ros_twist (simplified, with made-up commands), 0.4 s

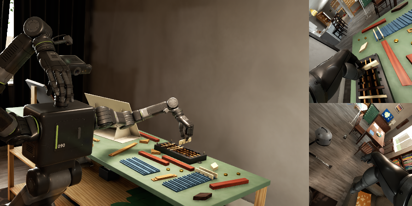R 420 -272 1363, 0 0 -100, 100 0 0, 96, tips 15 -12 123, 21 106 124, 4 106 125, -13 107 122, -28 104 102. L 176 746 982, 8 0 -100, -99 -13 -8, 0, tips 15 -37 124, 16 -56 126, 6 -44 71, -10 -41 63, -21 -39 57. Base. Camera 1371 -877 1572, -66 73 -19, 73 68 7

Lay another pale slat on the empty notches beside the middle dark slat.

right_twist: {linear: {x: 0.000, y: 0.000, z: 0.000}, angular: {x: 0.00, y: 0.00, z: 0.00}}
right_gripper: {position: 0.096}
right_thumb: {thumb_x: 0.000, thumb_y: 0.000, thumb_z: 0.000}
right_index: {index_x: 0.000, index_y: 0.000, index_z: 0.000}
right_middle: {middle_x: 0.000, middle_y: 0.000, middle_z: 0.000}
right_ring: {ring_x: 0.000, ring_y: 0.000, ring_z: 0.000}
right_little: {little_x: 0.000, little_y: 0.000, little_z: 0.000}
left_twist: {linear: {x: -0.060, y: 0.051, z: -0.091}, angular: {x: 0.00, y: -0.01, z: -0.34}}
left_gripper: {position: 0.000}
left_thumb: {thumb_x: 0.000, thumb_y: 0.000, thumb_z: 0.000}
left_index: {index_x: 0.000, index_y: 0.000, index_z: 0.000}
left_middle: {middle_x: 0.000, middle_y: 0.000, middle_z: 0.000}
left_ring: {ring_x: 0.000, ring_y: 0.000, ring_z: 0.000}
left_little: {little_x: 0.000, little_y: 0.000, little_z: 0.000}
cmd_vel: {linear: {x: 0.000, y: 0.000}, angular: {z: 0.000}}
